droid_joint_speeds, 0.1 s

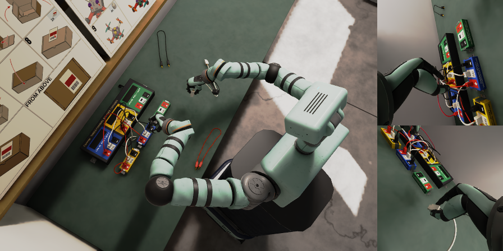R joints 58 27 -39 98 73 -94 59, 525 -5 114, -6 9 -99, 84 54 0, 6, tips 14 25 104, 13 50 106, 6 38 53. L joints 98 72 -103 124 55 -80 75, 523 260 142, 32 56 -77, -87 49 0, 8, tips 13 -24 105, 13 -54 105, 5 -37 62. Torso joints 262. Base. Camera 156 547 1333, 20 -32 -93, -72 -69 8

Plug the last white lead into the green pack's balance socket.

[0.18, -0.15, -0.14, -0.23, 0.03, 0.15, -0.70, 1.00, 0.000, 0.000, 0.000, 0.000, 0.000, 0.000, 0.000, 0.000, 0.000, 0.00, 0.00, 0.00, 0.00, 0.00, 0.00, 0.00, 0.90, 0.000, 0.000, 0.000, 0.000, 0.000, 0.000, 0.000, 0.000, 0.000, 0.000, 0.000, 0.000, 0.00]
